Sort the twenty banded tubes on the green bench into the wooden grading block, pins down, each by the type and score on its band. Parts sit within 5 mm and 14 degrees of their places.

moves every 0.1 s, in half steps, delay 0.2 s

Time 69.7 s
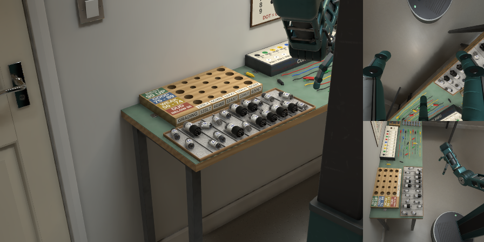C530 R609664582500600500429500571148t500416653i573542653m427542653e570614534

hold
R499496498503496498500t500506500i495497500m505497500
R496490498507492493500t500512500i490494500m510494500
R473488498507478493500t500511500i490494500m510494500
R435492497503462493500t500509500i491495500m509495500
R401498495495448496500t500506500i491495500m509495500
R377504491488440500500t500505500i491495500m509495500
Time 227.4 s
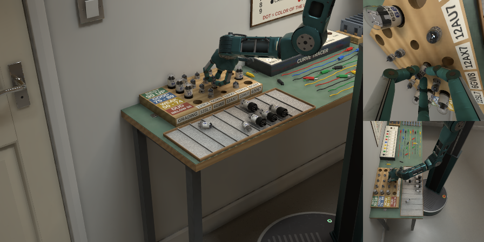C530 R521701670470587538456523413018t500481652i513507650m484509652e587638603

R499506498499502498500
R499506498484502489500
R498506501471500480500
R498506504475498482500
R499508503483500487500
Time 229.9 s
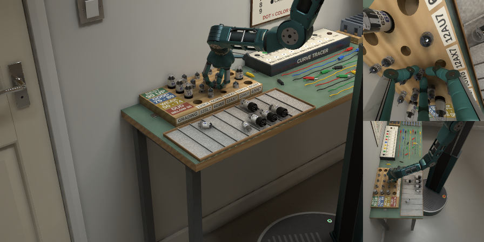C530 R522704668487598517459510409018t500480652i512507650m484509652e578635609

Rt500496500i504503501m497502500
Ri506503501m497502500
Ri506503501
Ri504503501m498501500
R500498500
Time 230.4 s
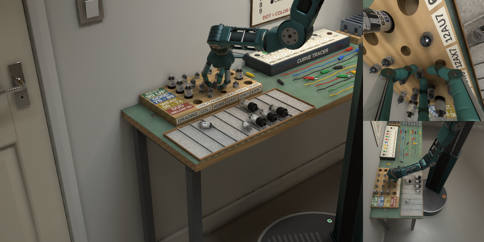C530 R522704668487598517459510409026t500476652i516509651m481511652e578635609

R500494500i502501501
R502486499497500499500
R509466495494502494500
R519454489486502485500
R535474474470502474500
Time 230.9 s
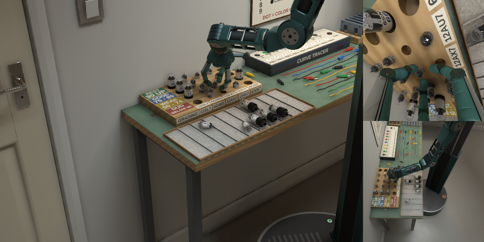C530 R522703668487598516459509409033t500475652i521512652m479512652e578636609

R550502460455502464500
R554512451447502460500
R552510447446500461500
R548502448446500465500
R544496450448500468500
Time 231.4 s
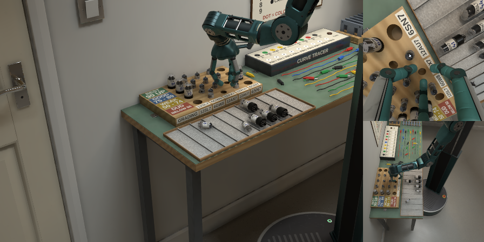C530 R533698659512598486457493410033t500475652i521512652m479512652e573633614

R529498466464500480500
R513506483483500492500
R504508495
R500504500
hold
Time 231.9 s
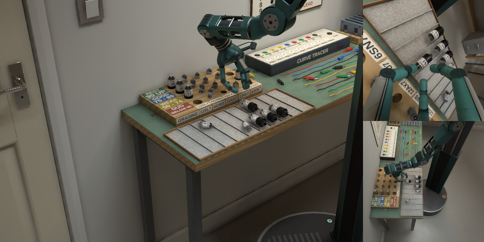C530 R543699648533582453454471416033t500475652i521512652m479512652e566629621

hold
R505518492t500497500i503501500m497501500
R510536485
R512542481
R511538484
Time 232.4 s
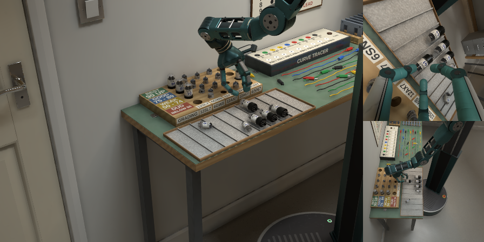C530 R544702647534582453454471416036t500474652i523513652m477513652e566629621

R507530489
R505520492
hold
R502502499
hold
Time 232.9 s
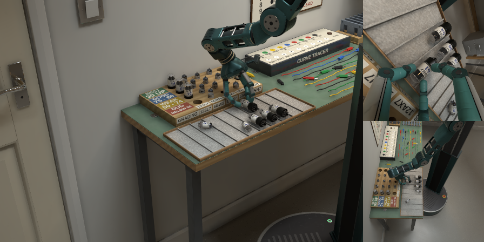C530 R546710643533582453454471416039t500472652i524514652m476514652e567629621

hold
Rt500505500i495497500m505497500
R500502500t500510500i491495500m509495500
Rt500502499i496498499m504498499
Rt500502498i493496496m505497497
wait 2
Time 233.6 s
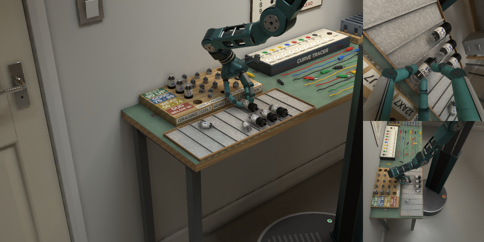C530 R546710643534582453454471416033t500477653i523513654m479512653e567629621

Rm504498498
hold
R501498502
R500492500
R500472504504502500500
R501446509513506499500t500505498i496498499m506497498
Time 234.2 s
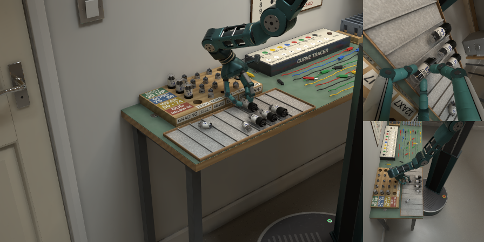C530 R546709643534582453454471416030t500476652i519511650m480512652e567629620

R504434518528514499500t500504499i499499501m504498499
R507440531543522502500t500505499i498499500m506497498
R509454541554528504500t500506498i497499499m507496497
R510468548558528507500t500507497i496498498m509495496
R510478550559528509500t500508497i496497498m510494496
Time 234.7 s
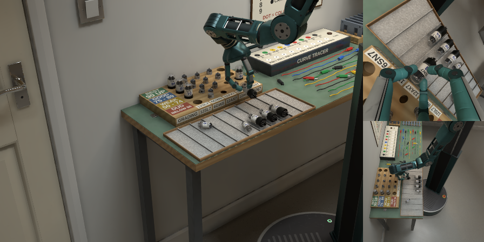C530 R547696649527592471443491418026t500477652i515509650m480512652e574633615

R511482552560526510500t500508497i495497498m512493495
R511484552560524515500t500509496m512493494
R511486549560524517500i498499499
R512488547558522518500m512493494
R514492546559520520500
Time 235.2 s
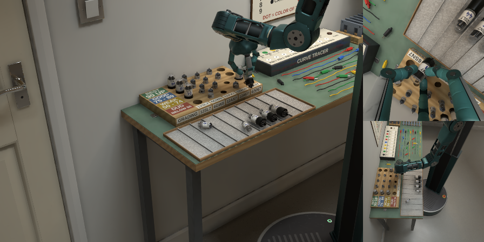C530 R549690664514597519424523439022t500477652i511506648m481511652e582637608

R512502539552518520500t500507497i501501500m510494495
R509516527541512517500t500506498i503502502m507495497
R508520516525508510500m507495497
R504516507512504504500i502501501m507495497
R499508503t500503499i503502501m503497498
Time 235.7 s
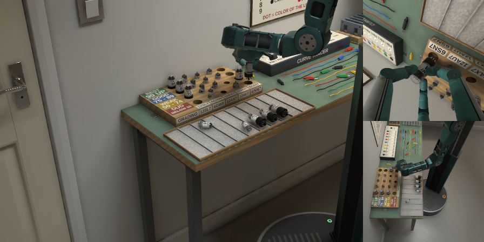C530 R552691675505581558412530465024t500477652i513507649m481511652e589638603

Rm503497498
Rm504497498
Rm504496498
hold
R502502499
R500508500504498502500
R500516500505498501500
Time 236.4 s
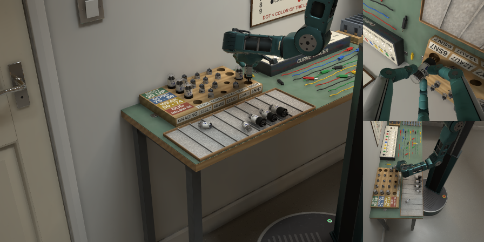C530 R552692676504579561411531467027t500476652i516509650m480512652e589638602

R501522497
R500520496
R499516498
R499510503
R500506507
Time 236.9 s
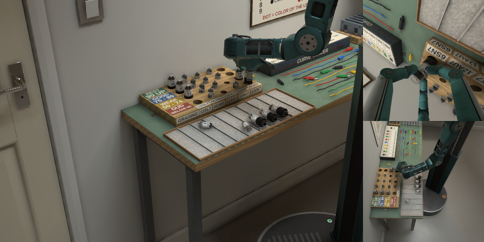C530 R552696676503578563411531467027t500476652i516509650m480512652e589638602

R501506506
R499508503
R500510496
R500508488
R500506484
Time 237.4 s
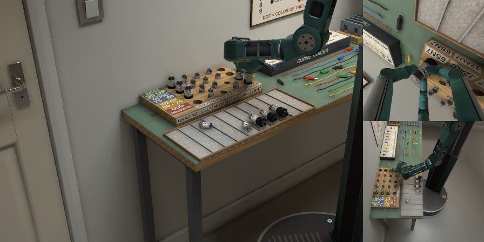C530 R552698677503578563411531467027t500476652i516509650m480512652e588638603

R498506485
R498506489
hold
hold
hold
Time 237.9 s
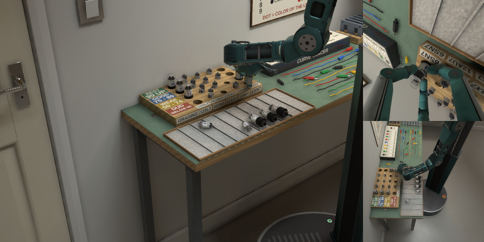C530 R552701674503578563411531467027t500476652i516509650m480512652e589638602

Rt500502499m502498499
Rt500499500m501500500
Ri501501500m499501500
Rt500499500i502501500m498501500
Rt500498500i503502500m498501500
Rt500497500i503502500m498501500
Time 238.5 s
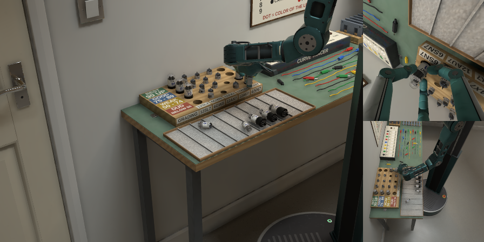C530 R552701673503578563411531467029t500475652i516509650m479512652e589638602

Rt500496500i506503501m496502500
Ri506504501
Rt500498500i506503501
Ri504502501
R500496500t500499500i502501501
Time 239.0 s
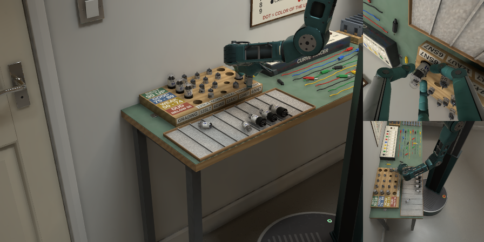C530 R552701673503578563411531467039t500471652i522513651m475514652e589638602

R502488499
R503472493495498499500m499500501
R507452484485492498500
R514448473471484494500
R522466456454476490500
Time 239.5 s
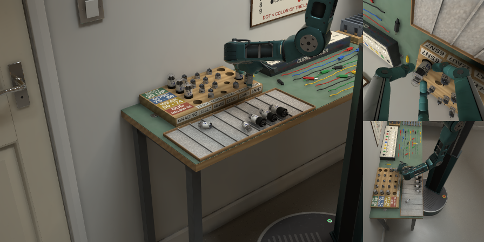C530 R552698673503579562411531466044t500469652i526515652m474515652e590639601

R528484446442470489500
R528498443436466487500
R527506444436464487500
R526510442434464488500
R524512443433466487500
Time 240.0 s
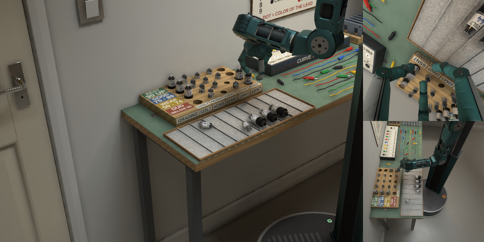C530 R558691660501597523425516436044t500469652i526515652m473515653e598639598

R525516445435466486500
R525518445436466487500
R523522446436466487500
R519524458450472491500
R512522477471484494500
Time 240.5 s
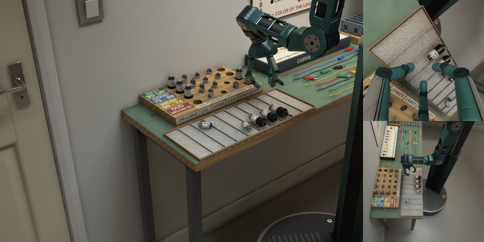C530 R565694643515593466449478417044t500469652i526515652m473515653e594639602

R504514491489494497500
R501506497
R499502498500500500500
hold
R500500500
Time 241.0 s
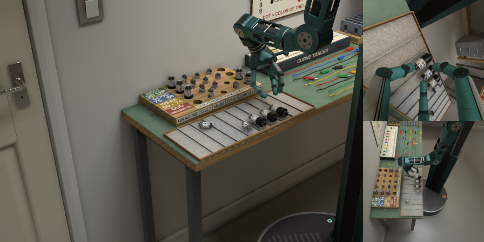C530 R568699637526581447458459419044t500469652i526515652m473515653e591638605

R502508496t500501500i499499500m503499499
R507526489500502500500t500505499i494497499m507496498
R510538482t500501500i499500500m502499499
R509540480501502502500t500504499i495497498m506497498
R507534484t500499501i501501501m498501501
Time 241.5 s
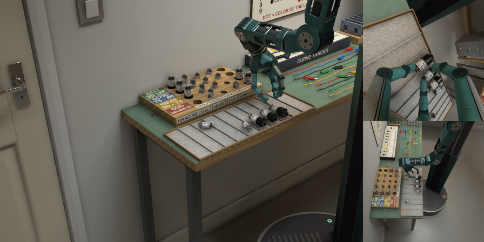C530 R569702635525580446458459419037t500472652i523514652m477513652e592638605

R504524488
R503514493
hold
R500502500
hold
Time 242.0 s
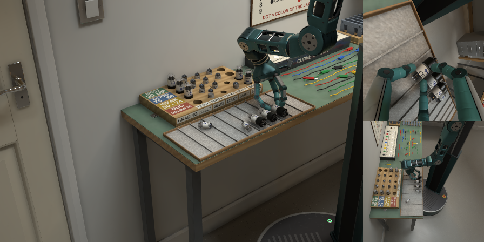C530 R570709632525581446458459419039t500472652i524514653m476514652e593639603

hold
Rt500505500i495497500m505497500
Rt500510500i491495500m509495500
Rt500504499i495497498m504497498
Rt500504498i492496496m506497497
hold
R500502500t500504498i496498498
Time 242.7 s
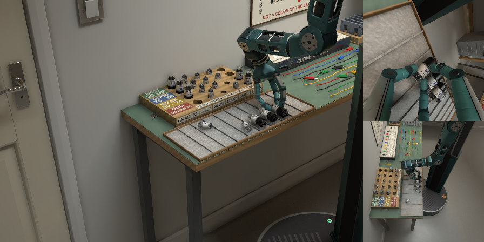C530 R570709632525581446458459419031t500476653i521512653m479512653e593639603

hold
hold
R500498500m505496497
R500490500
R488468500507500503500
